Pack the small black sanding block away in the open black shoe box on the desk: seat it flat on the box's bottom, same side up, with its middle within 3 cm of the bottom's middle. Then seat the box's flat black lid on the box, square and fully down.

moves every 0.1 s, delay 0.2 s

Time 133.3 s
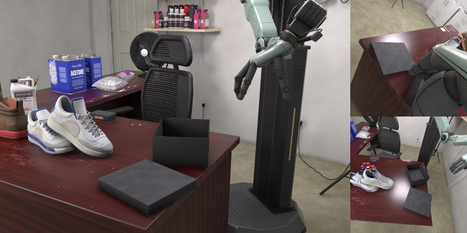C516 R567553500500600497400500505115t519487648i527625649m505626650r484626645e595528584

hold
R492502504501498499500t500503501i500496501m500496500r500496500
R479505511502496499500t500507501i500493501m500493500r500493500
R468507518503494498500t500510501i500490500m500490500r500490500
R460508524504492497500t500508500i500491500m500489500r500490500
R457508528504491497500i500497500m500495500r500495500
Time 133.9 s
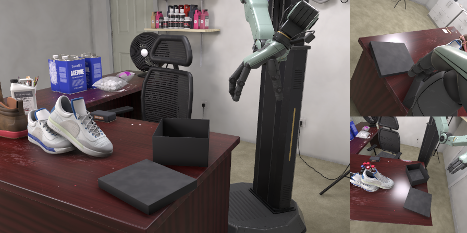C516 R561555503501600499400501501108t520492649i527619650m505621650r484621645e592530586

R457508530504490497500t500504500i500497500m500496500r500496500
R458507531504490497500t500507501i500495500
R458507532504491498500t500502500i500499500
R459506533503491498500t500503500i500499500
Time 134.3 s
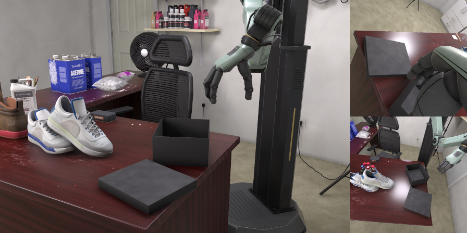C516 R545558514505600504401506488095t520499649i527613650m505613650r484613645e582539594

R460505534503490498500t500498500i500502500
R460504535503490498500t500499500
R461504535503491498500i500501500
R462504536502491498500
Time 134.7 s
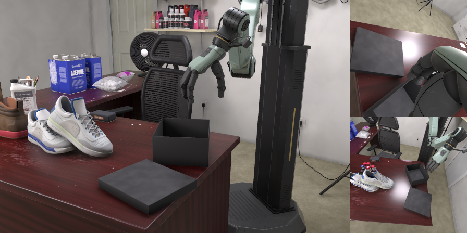C516 R527560529508599510404510473089t520503649i527610650m505612650r484612645e572546604

R462504537502491499500
R463503537501491499500
R463503538501491499500
R464503539501491499500
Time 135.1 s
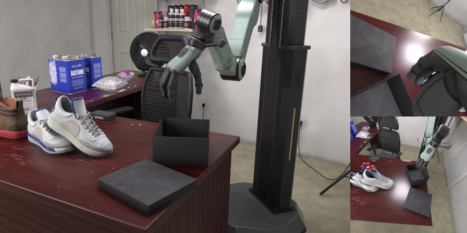C516 R508562547509598515410514458091t520501649i527611650m505611650r484612645e563550614

R464503539501491499500
R464502539501491500500
R465502539500491500500
R466503539500491501500
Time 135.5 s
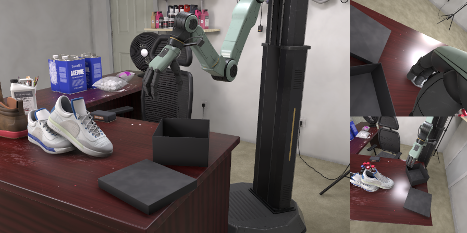C516 R491564564508598518417517446091t520501649i527611650m505611650r484612645e556553624

R466502540500492501500
R466502540500492501500
R466502541500492502500
R466502541500492502500
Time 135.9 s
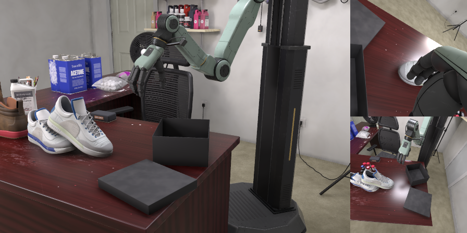C516 R476565582505598518426516435091t520501649i527611650m505611650r484612645e549554634

R467502541500493503500
R467502541499493503500
R468503541499493503500
R468503542500494504500
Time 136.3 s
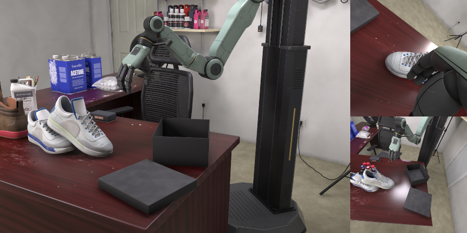C516 R461566600499598518434513426091t520501649i527611650m505611650r484612645e543554643

R469503542500494505500
R470503542500494506500
R470503543500494506500
R470503543501495506500
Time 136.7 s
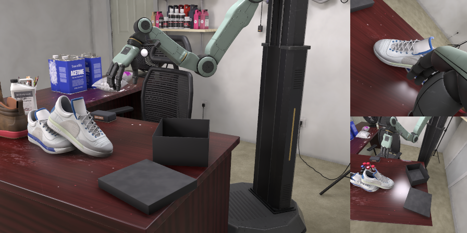C516 R448567616493598517440509420091t520501649i527611650m505611650r484612645e537552652

R470503543501496507500
R471503542501496508500
R472504543502496508500
R473504544503496509500
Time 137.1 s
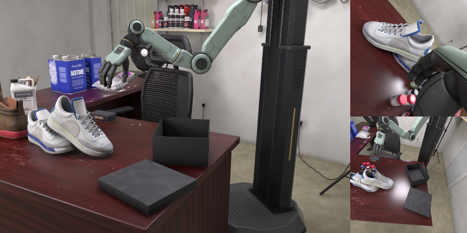C516 R432568638481597516447504415091t520501649i527611650m505611650r484612645e532550661

R473504543503497509500
R474505543504498509500
R475505542504498510500
R478504536504498509500
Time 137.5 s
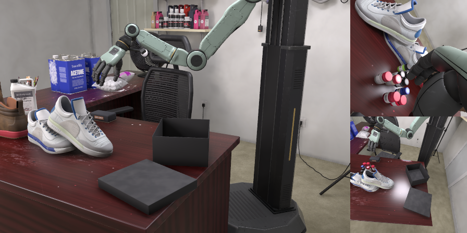C516 R419570657468593519451501413091t520501649i527611650m505611650r484612645e528547670

R483504529504499508500
R489502518503500505500
R496500507
hold
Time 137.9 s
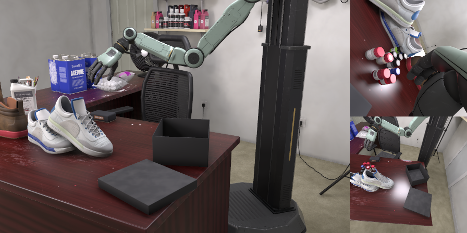C516 R410572673457587523453500412091t520501649i527611650m505611650r484612645e526545676

hold
hold
hold
R500501500
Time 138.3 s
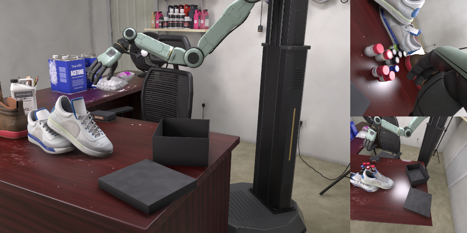C516 R409572673456587523453500412091t520501649i527611650m505611650r484612645e526545677

R500505500e501505500
R500511500e501512500
R500518500e501519500
R500523500e501522500
R500527500e502523500
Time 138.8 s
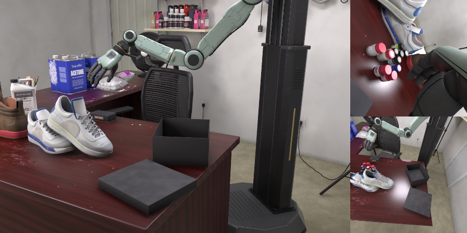C516 R409576673456587523453500412091t520501649i527611650m505611650r484612645e526547677

R500524499e501522500
R500522499e501522500
R500521500e501522500
R500521500e501522500
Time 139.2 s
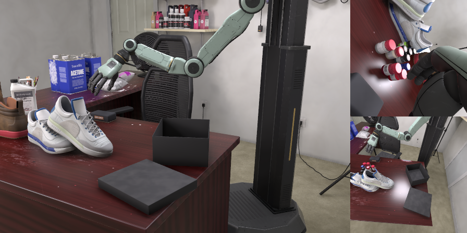C516 R409586673456587523453500412091t520501649i527611650m505611650r484612645e526557676

R500520500e501521500
R500519500e501521500
R500519500e500521500
R500516500e500521500
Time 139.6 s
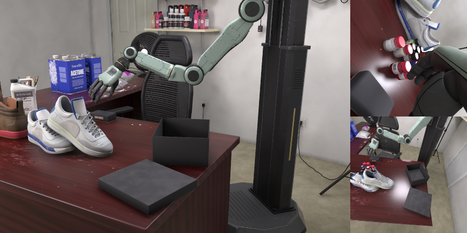C516 R409595673456587523453500412091t520501649i527611650m505611650r484612645e526567676

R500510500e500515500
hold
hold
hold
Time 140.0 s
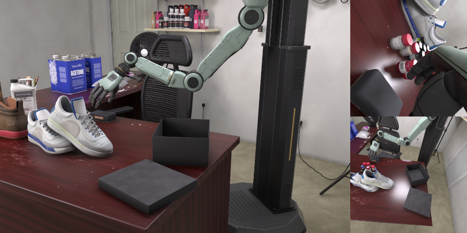C516 R409602673456587523453500412091t520501649i527611650m505611650r484612645e526575677

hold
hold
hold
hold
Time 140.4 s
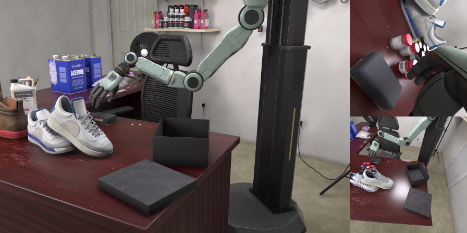C516 R409602673456587523453500412091t520501649i527611650m505611650r484612645e526575677

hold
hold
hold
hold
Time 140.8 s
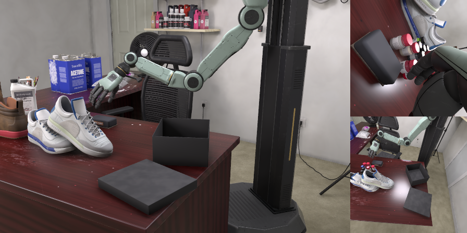C516 R409602673456587523453500412091t520501649i527611650m505611650r484612645e526575677

R503512494r500499500
R505524490500501500500t500505500i500498500m500498500
R504529492t500501500i500499500m500499500
R502528496500501501500t500503500i500498500m500499500
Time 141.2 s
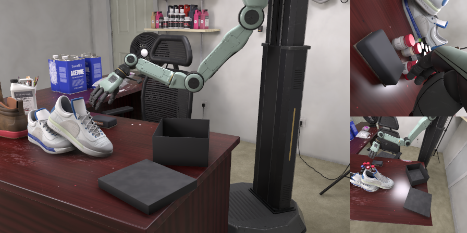C516 R410604672456587523453500412091t520501649i527611650m505611650r484612645e527576676

R501525499t500498500i500499500
R502530501i502500500
R500529501i503500501
R499527501i507499501
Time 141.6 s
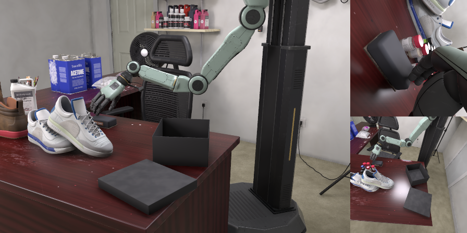C516 R411612670453586522452496412088t520503649i522610649m505610650r484611645e531579675

hold
Ri510496502
R499522500t500501500i509494502m501498500r500498500
R499509500t500499500i507496502m501500500r500497500
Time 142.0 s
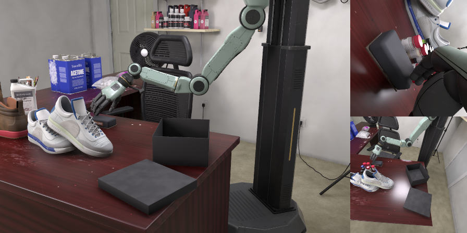C516 R411613670451585519453492412091t520502649i520613648m505611650r484611645e532580675

R500495498t500506500i506492501m500498500r500497500
R503482489t500516501i505486502m500496500
R508472479504500496500t501526500i502482501m500493500
R512478467502500497500t501523498i500487500m500491499
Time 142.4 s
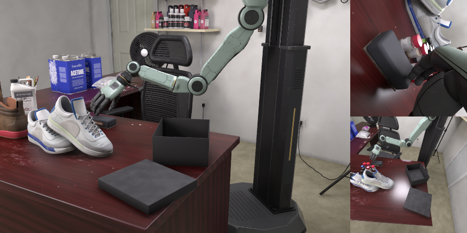C516 R411612670454586521452495412089t520503649i524612650m505610650r484608645e531579675

R514493460501499497500t500489499i500506499m500501500
R513502463500499497500
R510502471t499480500
R506501484
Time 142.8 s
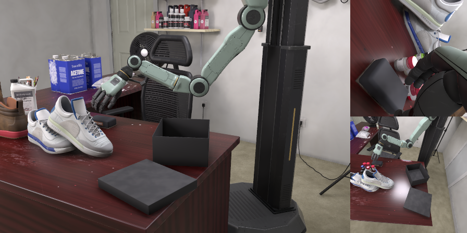C516 R416604655458588523453500412064t520519649i527600650m505604650r484608645e532580669

R502499495i500501500
hold
hold
R500511499
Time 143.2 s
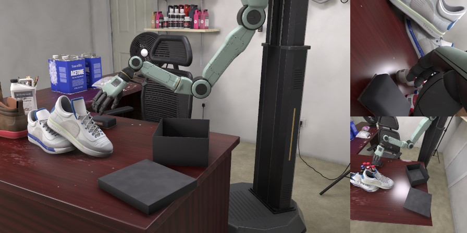C516 R419604649458588523453500412082t519505649i527606650m505607650r484608645e533581666

R501521498500499500500
R501525498
R500524499
R500521500
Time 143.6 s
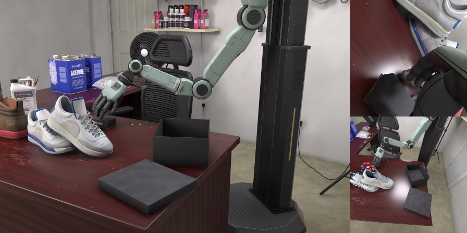C516 R419610648458588522453500412082t519505649i527607650m505607650r484608645e534582666

R501517500
R501509500
R500503500
hold
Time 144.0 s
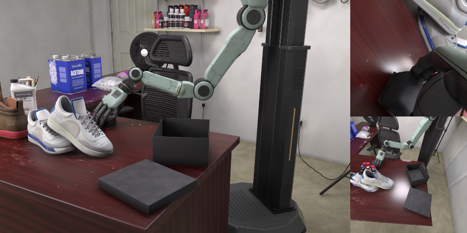C516 R419618648458588522453500412082t519505649i527607650m505607650r484608645e537583666

hold
Rt500502500i500497500m500498500r500498500
Rt500506500i500494500m500495500r500495500
Rt500509500i500491500m500491500r500492500
Rt500511500i500499500m500490500r500490500
Rt500511500m500489500r500489500
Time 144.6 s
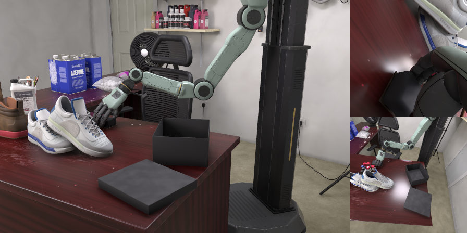C516 R419619648458588522453500412078t519507649i527604650m505605650r484606645e537583666

Rt500501500i500498500m500501500r500495500
Rt501511499i500491500m500500499r500499500
Rt501522497i500485499m500497498r500497500
R500498500t501526497i500486499m500494499r500496499
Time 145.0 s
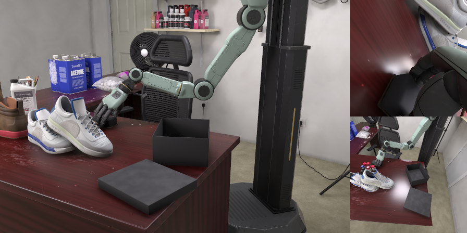C516 R419619648458588522453500412067t520513649i527602650m505597650r484597646e537583666

R500485500t501527496i500483498m500490499
R501469499
R505458495500498500500r501495500
R512455489499496499500t500527495
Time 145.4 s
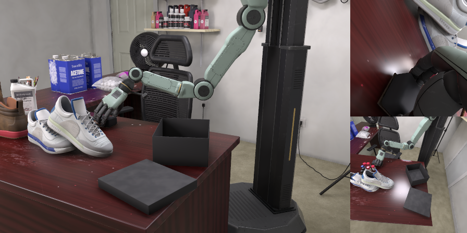C516 R419618648459588522453500412063t521516649i527598650m505598649r483598646e536583666

R523464479499493499500
R533477470499489499500
R538484465499488498500
R539485464499487498500
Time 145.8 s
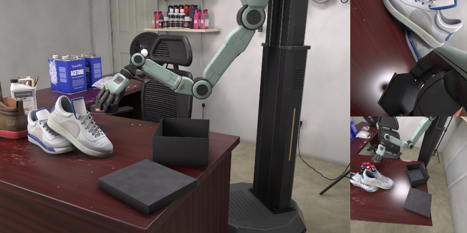C516 R422601645458588519457499410062t521516649i527597650m505598650r484597646e535582665

R539486464499487498500
R538487465499487499500
R539487464499486499500t498527495
R539487464499486499500
